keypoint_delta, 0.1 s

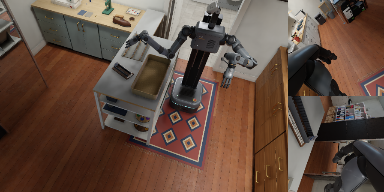R -94 1390 1731, -61 70 38, -63 -13 -77, 35, tips 17 11 124, 27 81 126, 6 44 75, -13 40 67. L 765 1282 1168, 0 100 0, 29 0 96, 96, tips 17 13 122, 29 -106 123, 6 -107 125, -18 -107 121. Base. Camera 1583, 4 79 61, 100 -6 0

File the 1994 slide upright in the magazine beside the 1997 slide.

R536500547493501491503503495t500500500i500500500m500500500r500500500 L500500500500500500500500500 B500500500
